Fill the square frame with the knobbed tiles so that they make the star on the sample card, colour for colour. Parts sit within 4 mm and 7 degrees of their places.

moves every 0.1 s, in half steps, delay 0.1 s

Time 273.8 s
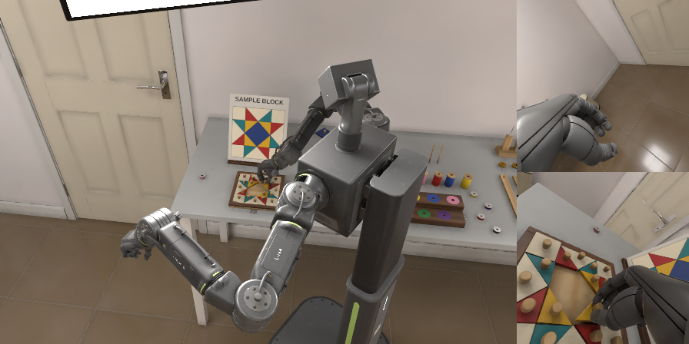C540 R504792576500600500421500562005t512531605i520550605m505548605r492535550l482534546e570719613 L417739443500600500589500454017t513475604i520446605m505446605r492467556l482467550e494714386

R506508502
R507504504
R507504504
R507502504
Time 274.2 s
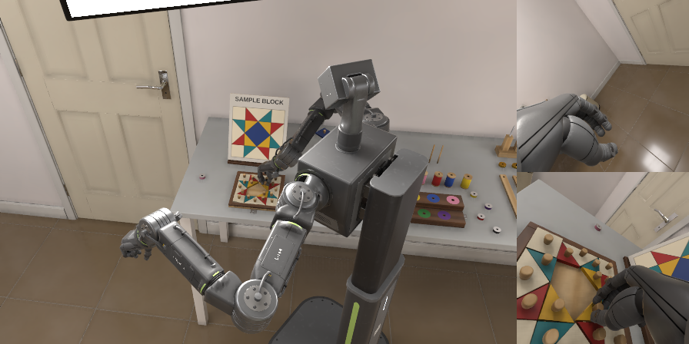C540 R504793576500600500421500562005t512531605i520550605m505548605r492535550l482534546e571719613 L417739443500600500589500454017t513475604i520446605m505446605r492467556l482467550e494714386

hold
hold
hold
Rt501503498m500499499
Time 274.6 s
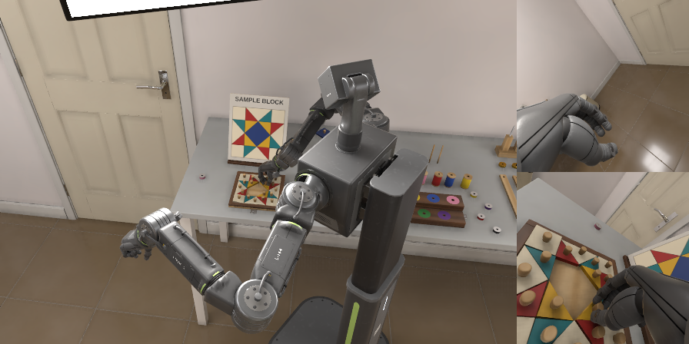C540 R505793576500600500421500562005t512531605i520550605m505548605r492535550l482534546e571720613 L417739443500600500589500454017t513475604i520446605m505446605r492467556l482467550e494714386

Rt500501500i500499500m500499500
Rt500499500i500501500m500501500
Rt500499500m500501500
Rt500498500i500502500m500502500
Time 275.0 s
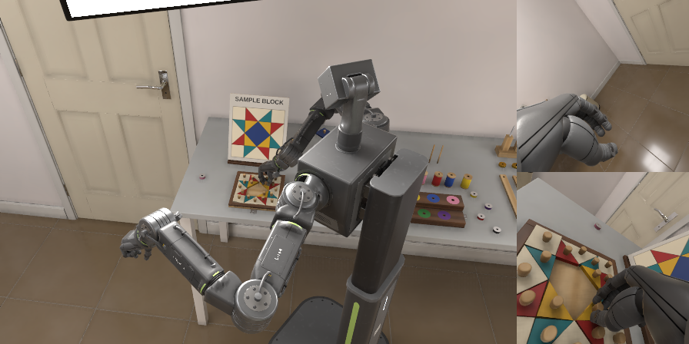C540 R505793577500600500421500562007t513530605i520551606m505549605r492535550l482534546e571720613 L417739443500600500589500454017t513475604i520446605m505446605r492467556l482467550e494714386

Rt500497500i500503500m500503500
Rt500494500i500505500m500505500
Ri500503500m500503500r500500502l500500501
Rt500497500i500501500m500502500r500499504
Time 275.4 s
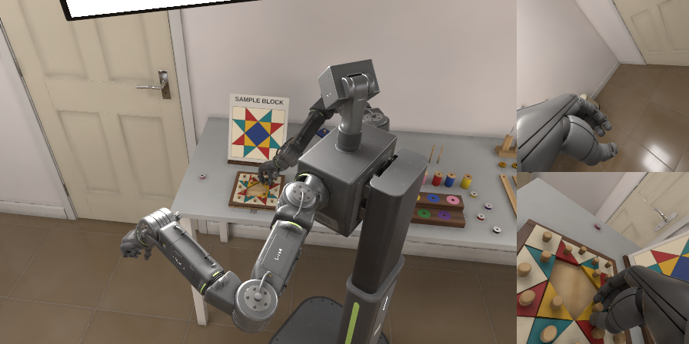C540 R505793577500600500421500562017t512525605i520555606m506554605r492534551l482534546e571720613 L417739443500600500589500454017t513475604i520446605m505446605r492467556l482467550e494714386

Rl500500501
Rl500500501
R502492501i500499500r500500502l500500501
R502482501l500500501e499486502
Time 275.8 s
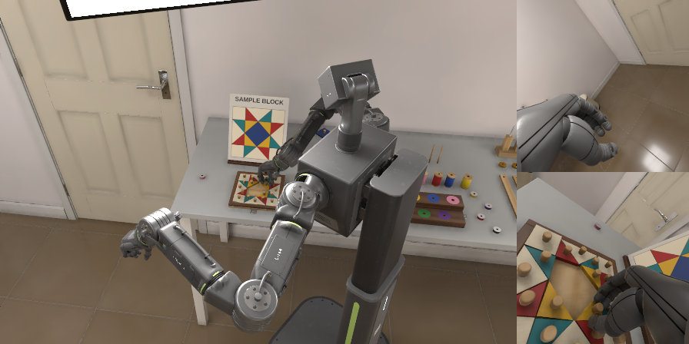C540 R505793577500600500421500562018t512524605i520555606m506554605r492534554l482534547e571719613 L417739443500600500589500454017t513475604i520446605m505446605r492467556l482467550e494714386

R504464501l500500501e503472505
R509452505500502500500l501499502
R522446516500506500500l501499502
R538450531500512500500
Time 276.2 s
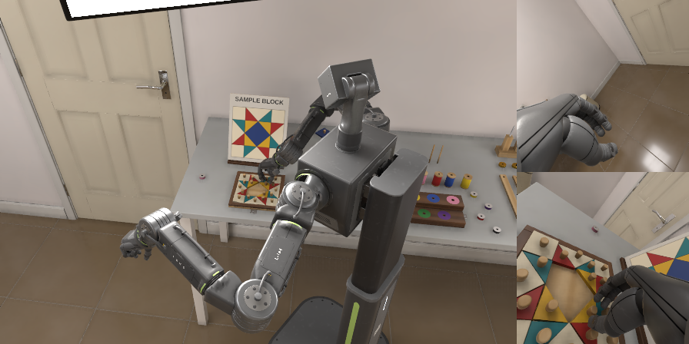C540 R505788577500600500422500562017t512524605i520554606m506554605r492534556l482533549e573715614 L417739443500600500589500454017t513475604i520446605m505446605r492467556l482467550e494713386

R563462550500518500500l500500501
R585472568500526500500e608478512
R602486580500532500500e627482506
R610494587500536500500
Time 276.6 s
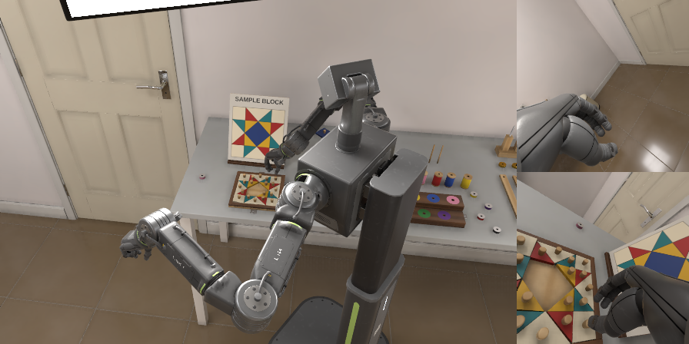C540 R515782585500600500429500570017t512524605i520554606m506554605r492534556l482533550e589711616 L417739443500600500589500454017t513475604i520446605m505446605r492467556l482467550e494713386

R614496590500538500500
R612496596500540500500
R607494603500542500500
R601492609500546500500
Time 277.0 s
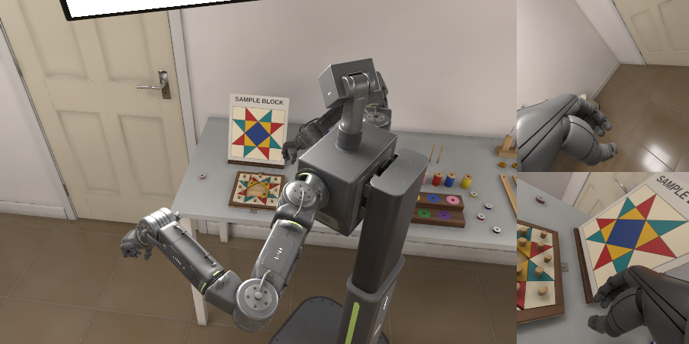C540 R533781600500600500445500583017t512524605i520554606m506554605r492534556l482533550e612710612 L417739443500600500589501454017t513475604i520446605m505446605r492467556l482467550e494713386

R593492615500548500500
R588494617501550498500
R586500615501550498500
R584504608501550498500
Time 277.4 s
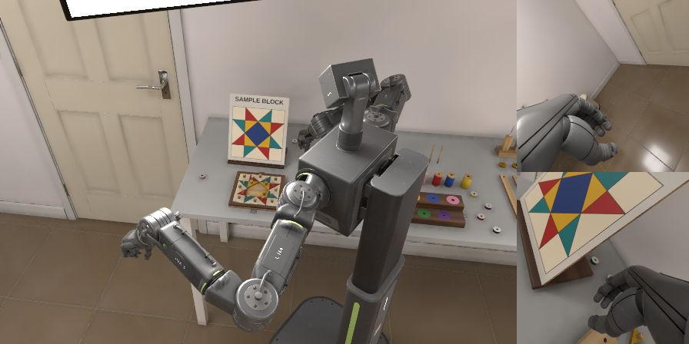C540 R547780618500600499469500595017t512524605i520554606m506554605r492534556l482533550e627709606 L417739443500600500589501454017t513475604i520446605m505446605r492467556l482467550e494713386

R583508593502550501500
R581510579502550501500
R574510562502550501500
R568508548501552498500
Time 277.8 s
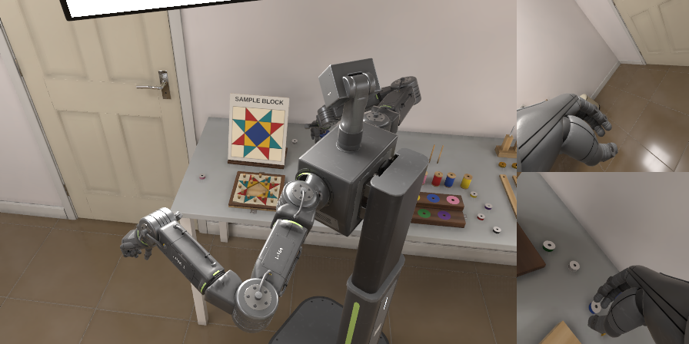C540 R561781634499600500496500600017t512524605i520554606m506554605r492534556l482533550e633709602 L417739443500600500589501454017t513475604i520446605m505446605r492467556l482467550e494713386

R560506535501552498500
R554506528501550498500
R546510521503546499500
R537514514502540501500
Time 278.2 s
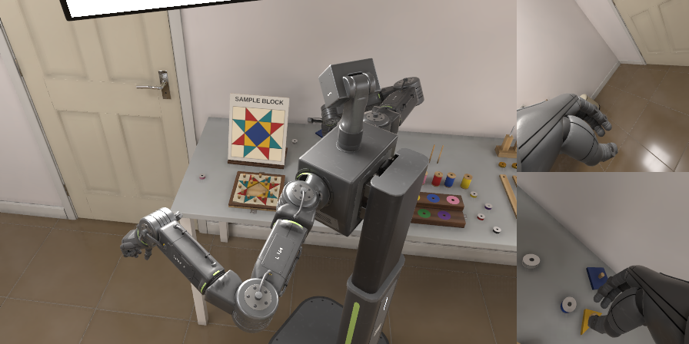C540 R570783640500600500525501597017t512524605i520554606m506554605r492534556l482533550e633709602 L417739443500600500589501454017t513475604i520446605m505446605r492467556l482467550e494713386

R527518509500530500500
R517520506500518500500
hold
R503508499
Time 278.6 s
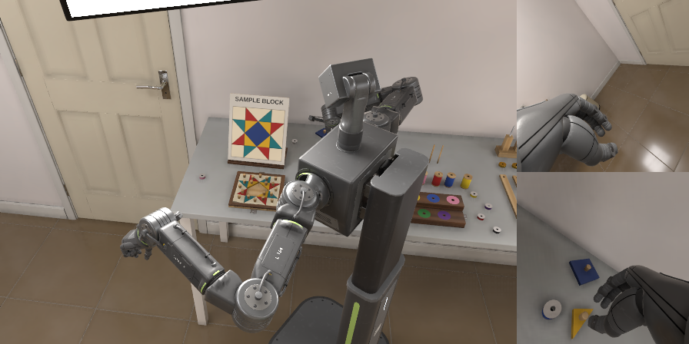C540 R574786641499600500540500592017t512524605i520554606m506554605r492534556l482533550e632709603 L417739443500600500589501454017t513475604i520446605m505446605r492467556l482467550e494713386

hold
hold
hold
hold
R500510500
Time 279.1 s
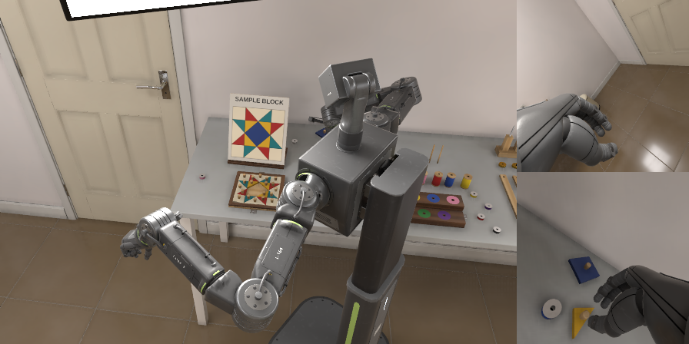C540 R574786641500600500540500591017t512524605i520554606m506554605r492534556l482533550e632710603 L417739443500600500589501454017t513475604i520446605m505446605r492467556l482467550e494713386

R500524500
R500538500
R501544498501500498500
R501540498
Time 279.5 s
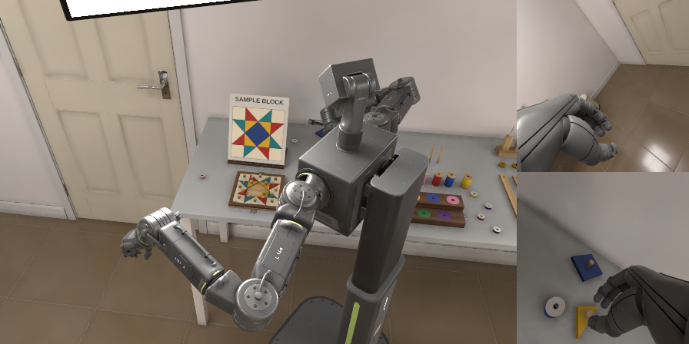C540 R574791641500600500540500592017t512524605i520554606m506554605r492534556l482533550e629710604 L417739443500600500589501454017t513475604i520446605m505446605r492467556l482467550e494713386

R503530499
R503518499
hold
R503502499
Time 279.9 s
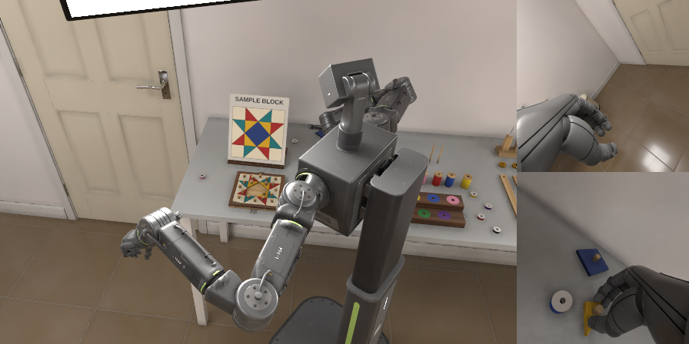C540 R574795641500600500540500592017t512524605i520554606m506554605r492534556l482533550e627711605 L417739443500600500589501454017t513475604i520446605m505446605r492467556l482467550e494713386

hold
Rt500501499
hold
Rt500507500i500494500m500495500
Rt500505500
Ri500494500m500495500
Rt500505500i499494500m500494500
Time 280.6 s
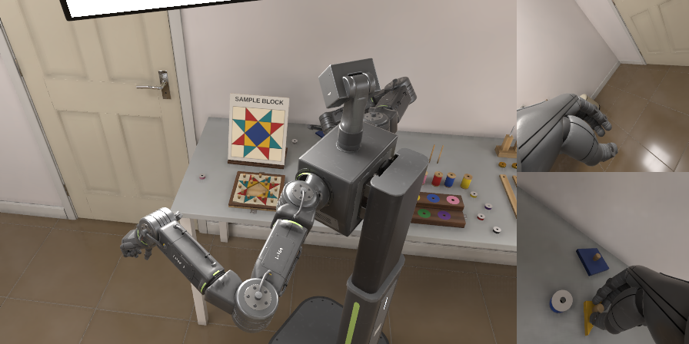C540 R574795641500600500540500591008t513529605i521549606m506550606r492534556l482533550e627711605 L417739443500600500589501454017t513475604i520446605m505446605r492467556l482467550e494713386

Rt500501500i499493500m500494500
Rt500502499i499497499m500499499
Rt501508497i499497498m499498498r500500498l500500499
Rt501510497l500500498
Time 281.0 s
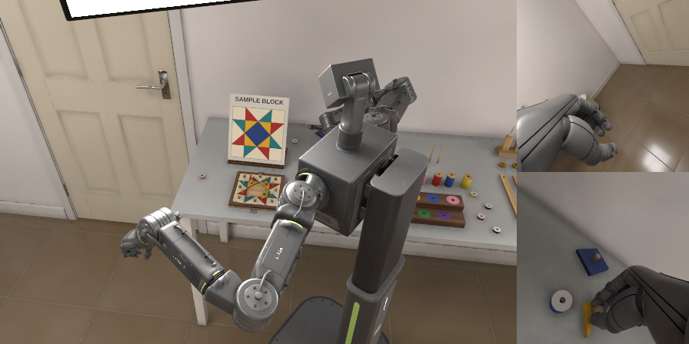C540 R574795641500600500540500591006t512528605i520546606m505548605r492534555l482533550e627711605 L417739443500600500589501454017t513475604i520446605m505446605r492467556l482467550e494713386

Rt501510497i499496498m500497498r500500497
R500496500m500496499l501500498
R500490500t501508498r500500498l501500498
R500486500
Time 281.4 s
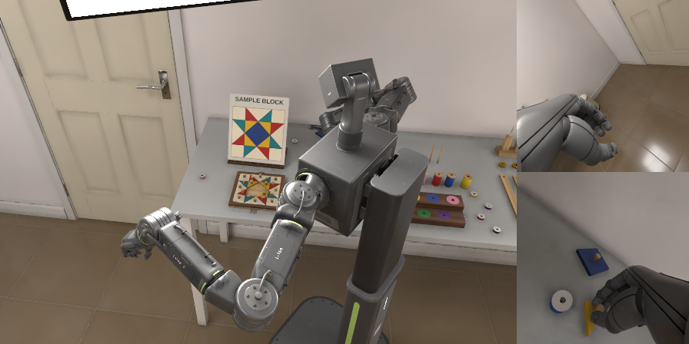C540 R574795641500600500540500591005t512530604i520547606m505548606r492534552l483533547e627711605 L417739443500600500589501454017t513475604i520446605m505446605r492467556l482467550e494713386

R503476499m500496498r500500498l500500498
R503466499
R497454497500492500500
R490444492500482500500r500501499l500501499
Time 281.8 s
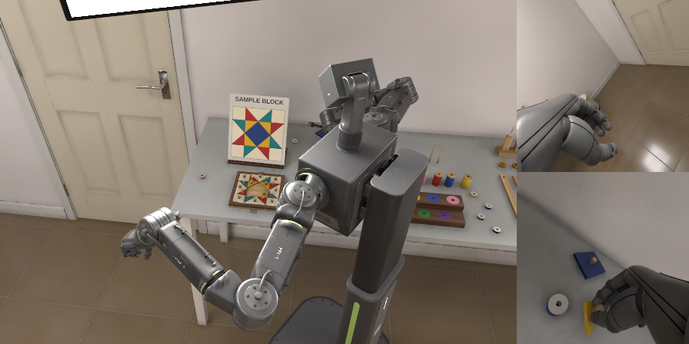C540 R574790641500600500540500592005t512530605i520547606m505547605r492533551l482533546e630710604 L417739443500600500589500454017t513475604i520446605m505446605r492467556l482467550e494713386

R482444486500470500500
R473452479500460500500
R466466474500452500500r499501499l500501499
R461476470499450502500
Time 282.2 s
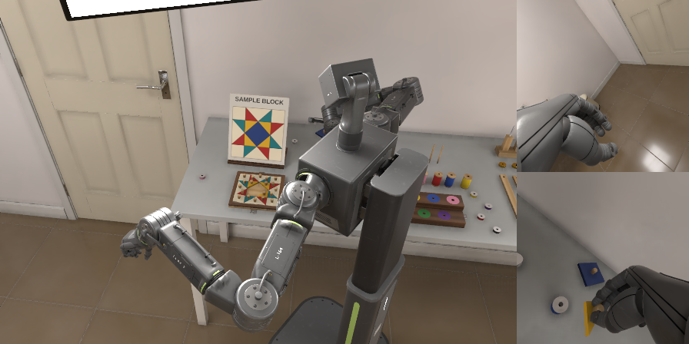C540 R570782639501600500521500598005t512530605i520547606m505547605r492535550l482534545e634709601 L417739443500600500589501454017t513475604i520446605m505446605r492467556l482467550e494713386

R455482464499448502500
R447482455499448502500
R437482441500448500500
R425482427500448500500
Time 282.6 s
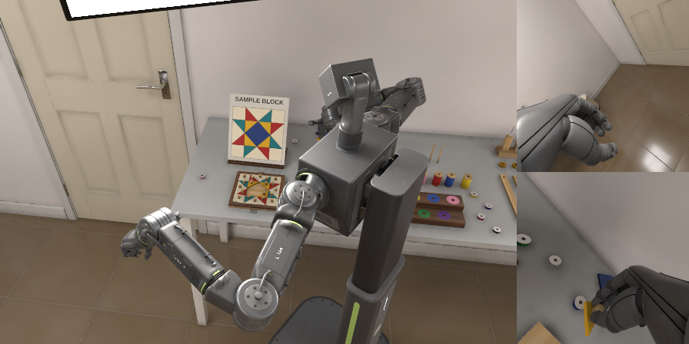C540 R562780632500600500492500600005t512530605i520547606m505547605r491535549l482535544e634709601 L417739443500600500589501454017t513475604i520446605m505446605r492467556l482467550e494713386

R416486411500450500500
R409490398499452502500
R408496390497454501500
R407502387497454501500e414510543
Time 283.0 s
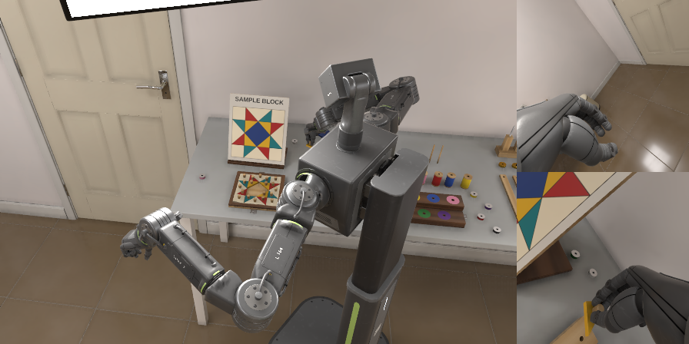C540 R545778615500600500463500593005t512530605i520547606m505547605r491535549l482535544e627710605 L417739443500600500589501454017t513475604i520446605m505446605r492467556l482467550e494713386

R403504390498456499500e396512546
R398504395500458500500e379508547
R394504400499462502500
R388502404499466502500
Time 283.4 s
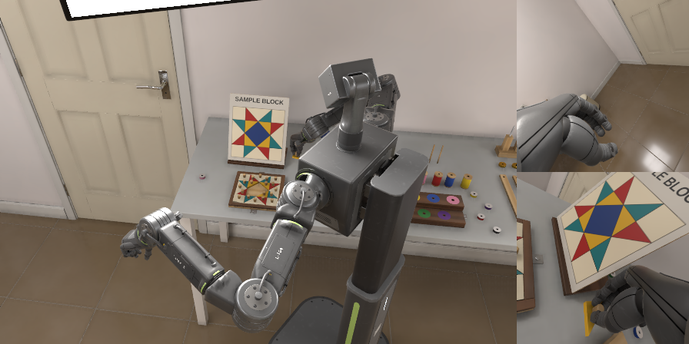C540 R531779600501600500444500583005t512530605i520547606m505547605r491535549l482535544e609712613 L417739443500600500589500454017t513475604i520446605m505446605r492467556l482467550e494713386

R385500407497472501500e344506520
R385498407497476501500e331482509
R386498406499482502500e318464495
R388502406500486500500e310448475
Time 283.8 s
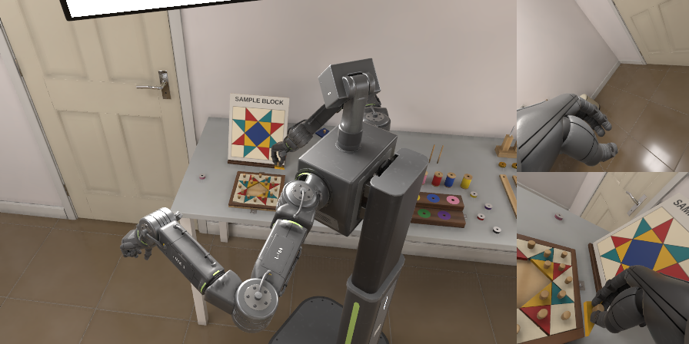C540 R512779585500600499433500574005t512530605i520547606m505547605r491535549l482535544e582711615 L417739443500600500589500454017t513475604i520446605m505446605r492467556l482467550e494713386

R393508408500490500500e313442453
R400514414500492500500e328438439
R415520426e356454433
R435524441
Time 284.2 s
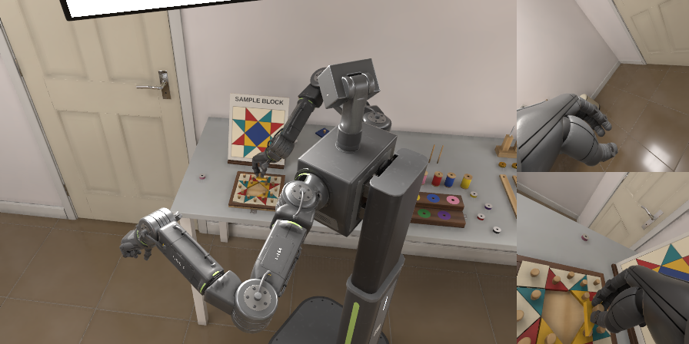C540 R495781571501600500429501571005t512530605i520547606m505547605r491535549l482535544e553702607 L417739443500600500589500454017t513475604i520446605m505446605r492467556l482467550e494713386

R457524458
R477524475499498502500
R489518488
hold
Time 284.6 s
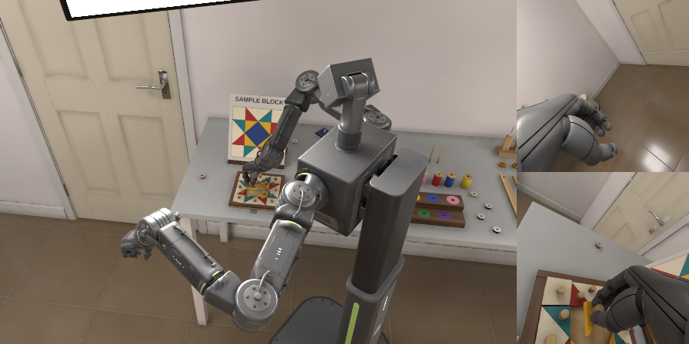C540 R489785566501600500429501570005t512530605i520547606m505547605r491535549l482535544e545704602 L417739443500600500589501454017t513475604i520446605m505446605r492467556l482467550e494713386

R501504498
hold
hold
hold
R504508501
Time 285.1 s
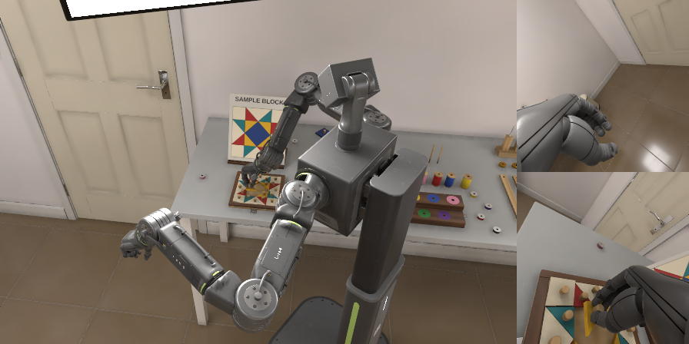C540 R488786565500600500429500570005t512530605i520547606m505547605r491535549l482535544e545704602 L417739443500600500589500454017t513475604i520446605m505446605r492467556l482467550e494713386

R504516501502502501500
R504524501
R504528499
R504526499
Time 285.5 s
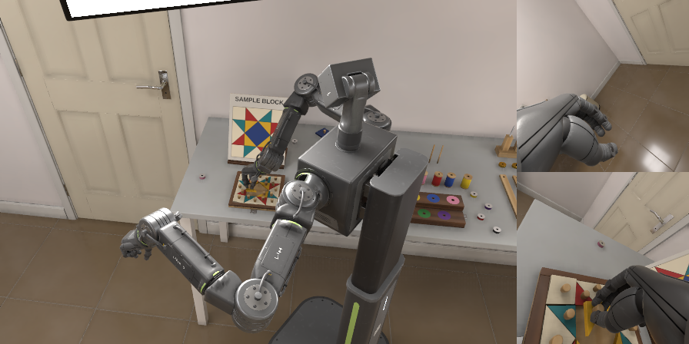C540 R488789565500600500429500571005t512530605i520547606m505547605r491535549l482535544e544707602 L417739443500600500589500454017t513475604i520446605m505446605r492467556l482467550e494713386

R504524499e492514493
R502518501
R500512500
R499506497
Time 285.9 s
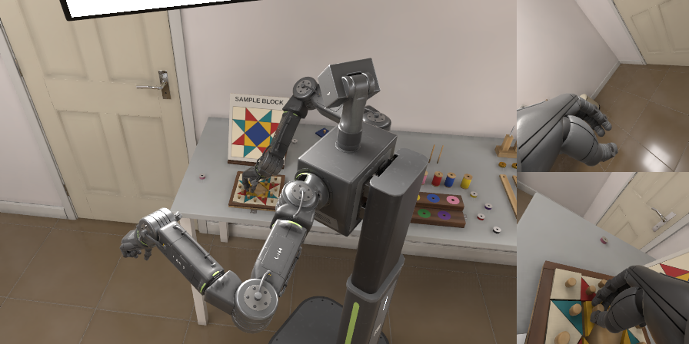C540 R489793565500600501429500571005t512530605i520547606m505547605r491535549l482535544e543709601 L417739443500600500589500454017t513475604i520446605m505446605r492467556l482467550e494713386

R497504497
R497502495
R497502495
hold
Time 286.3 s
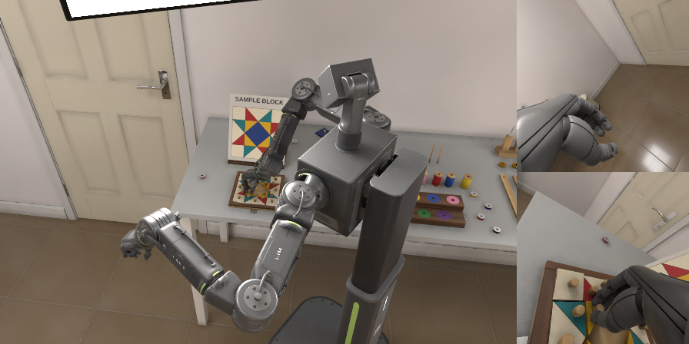C540 R488793565500600501429500571005t512530605i520547606m505547605r491535549l482535544e542709600 L417739443500600500589500454017t513475604i520446605m505446605r492467556l482467550e494713386

hold
R502500501
hold
hold
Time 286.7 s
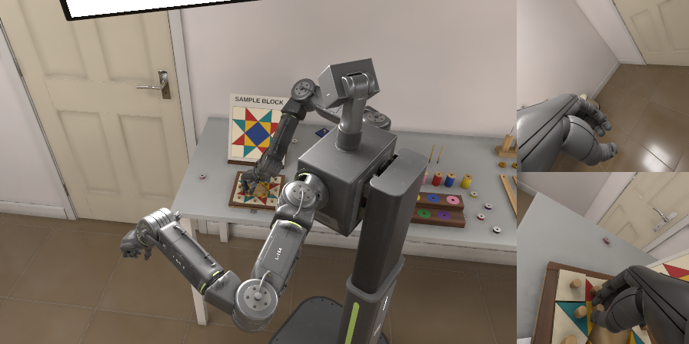C540 R487794565500600500429500571005t512530605i520547606m505547605r491535549l482535544e542710600 L417739443500600500589501454017t513475604i520446605m505446605r492467556l482467550e494713386

Rt500504499i500498500m500498500
Rt499500500i500499500m500500501
Rt500499500i500501500m500501500
Rt500498500i500502500m500502500
Rt500498500i500503500m500503500
Rt500497500i500503500m500503500
